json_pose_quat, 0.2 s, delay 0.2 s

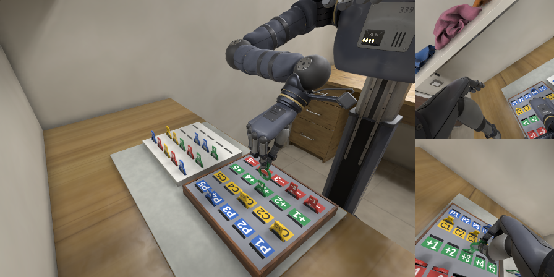R 566 -25 1001, 5 -1 -100, 98 -18 5, 0, tips 15 38 124, 16 52 126, 6 45 64, -10 41 58, -21 41 52. L 580 82 1328, 0 0 -100, -100 0 0, 96, tips 15 12 123, 21 -106 124, 4 -106 125, -13 -107 122, -28 -104 102. Base. Camera 917 211 1325, -52 -67 -53, -78 63 -3
{"right": {"position": [0.566, -0.025, 1.001], "rotation": [0.019, 0.768, 0.639, 0.019], "gripper": 0.000, "thumb": [0.015, 0.038, 0.124], "index": [0.016, 0.052, 0.126], "middle": [0.006, 0.045, 0.064], "ring": [-0.010, 0.041, 0.058], "little": [-0.021, 0.041, 0.052]}, "left": {"position": [0.580, 0.082, 1.328], "rotation": [0.000, 0.707, -0.707, -0.001], "gripper": 0.096, "thumb": [0.015, 0.012, 0.123], "index": [0.021, -0.106, 0.124], "middle": [0.004, -0.106, 0.125], "ring": [-0.013, -0.107, 0.122], "little": [-0.028, -0.104, 0.102]}, "base": [0.000, 0.000, 0.000]}

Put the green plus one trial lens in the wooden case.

{"right": {"position": [0.573, 0.061, 0.992], "rotation": [0.020, 0.768, 0.639, 0.021], "thumb": [0.016, 0.046, 0.122], "index": [0.018, 0.044, 0.123], "little": [-0.021, 0.040, 0.053]}}
